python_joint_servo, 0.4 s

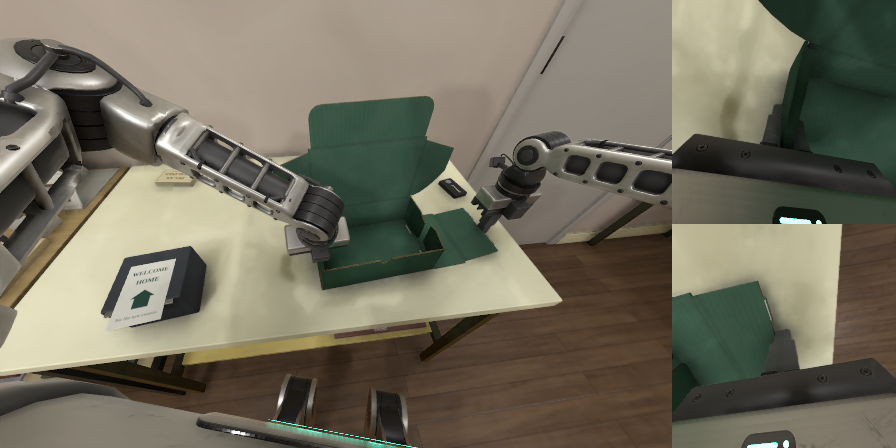R joints 87 45 -104 75 92 -74 11, 522 -299 15, 0 0 -100, 32 -95 0, 0. L joints 97 23 -120 118 62 -74 123, 399 94 21, 36 14 -92, 34 -94 -1, 9. Torso joints 346. Base. Head 8 49. Camera 115 11 437, 65 9 -75, 14 -99 0
right.servo_j([1.517, 0.786, -1.821, 1.305, 1.611, -1.283, 0.189])
right.gripper.move(0.000)
left.servo_j([1.699, 0.398, -2.096, 2.061, 1.085, -1.296, 2.144])
left.gripper.move(0.009)
torso.move(0.346)
base.move(0.000, 0.000, 0.000)
head.move(0.139, 0.852)

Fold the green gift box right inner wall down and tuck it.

right.servo_j([1.569, 0.788, -1.797, 1.367, 1.621, -1.352, 0.243])
left.servo_j([1.668, 0.372, -2.130, 2.042, 1.025, -1.300, 2.182])
left.gripper.move(0.004)
torso.move(0.345)
